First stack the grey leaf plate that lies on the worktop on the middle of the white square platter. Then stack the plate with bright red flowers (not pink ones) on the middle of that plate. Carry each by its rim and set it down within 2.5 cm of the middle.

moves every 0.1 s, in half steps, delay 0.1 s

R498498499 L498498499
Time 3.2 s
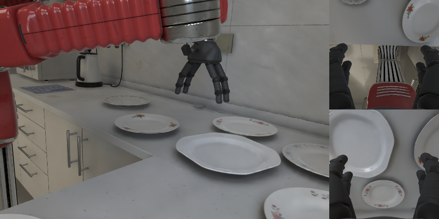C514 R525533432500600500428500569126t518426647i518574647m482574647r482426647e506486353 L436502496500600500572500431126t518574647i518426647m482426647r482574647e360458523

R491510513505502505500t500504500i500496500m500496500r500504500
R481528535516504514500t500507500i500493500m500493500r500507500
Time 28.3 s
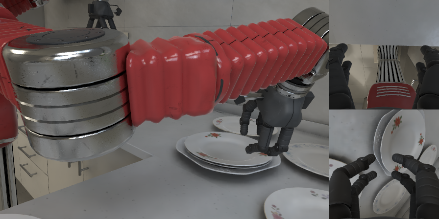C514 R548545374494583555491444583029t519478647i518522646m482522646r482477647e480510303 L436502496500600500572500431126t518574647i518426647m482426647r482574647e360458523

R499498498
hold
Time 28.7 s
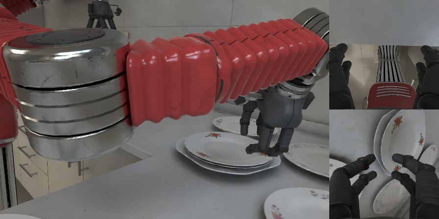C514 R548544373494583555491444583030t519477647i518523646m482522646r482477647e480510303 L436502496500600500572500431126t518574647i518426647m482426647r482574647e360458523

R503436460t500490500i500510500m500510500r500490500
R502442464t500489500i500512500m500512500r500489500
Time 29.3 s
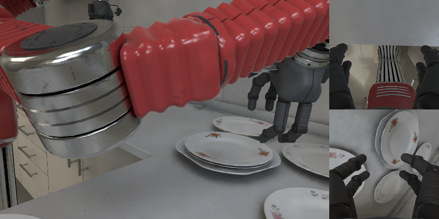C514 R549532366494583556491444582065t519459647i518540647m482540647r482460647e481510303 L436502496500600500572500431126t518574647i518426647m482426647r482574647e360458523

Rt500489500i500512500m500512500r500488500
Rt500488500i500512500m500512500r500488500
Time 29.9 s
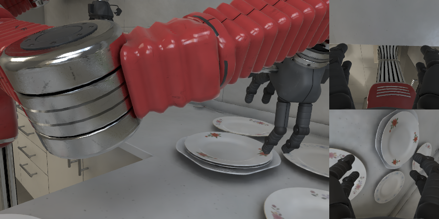C514 R549532366494583555491444582112t519435647i518564647m482563647r482436647e481510303 L436502496500600500572500431126t518574647i518426647m482426647r482574647e360458523

Ri500510499m500511499r500490499
Rt500494500i500506500m500506500
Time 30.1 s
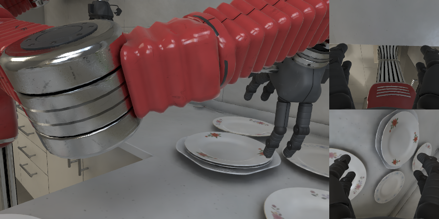C514 R549532365494583555491444583126t519429647i518571647m482571647r482429647e481509303 L436502496500600500572500431126t518574647i518426647m482426647r482574647e360458523

Rr500497500
Ri500501500
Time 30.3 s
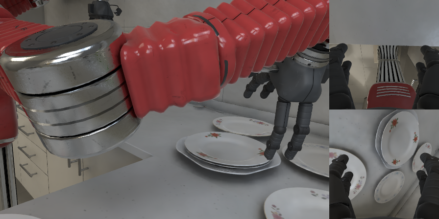C514 R549532365494583555491444583126t519427647i518574646m482574646r482427646e481509303 L436502496500600500572500431126t518574647i518426647m482426647r482574647e360458523

hold
hold
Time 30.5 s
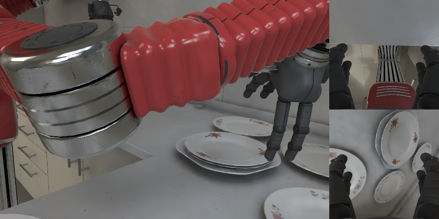C514 R549532365494583555491444582126t519425647i518574647m482574647r482426647e481509303 L436502496500600500572500431126t518574647i518426647m482426647r482574647e360458523

hold
hold
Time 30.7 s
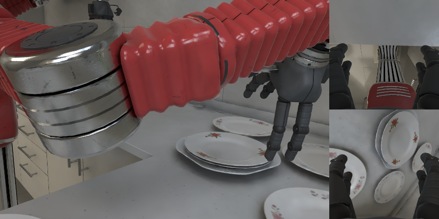C514 R549532365494583555491444582126t519425647i518574646m482574647r482426647e481509303 L436502496500600500572500431126t518574647i518426647m482426647r482574647e360458523

done
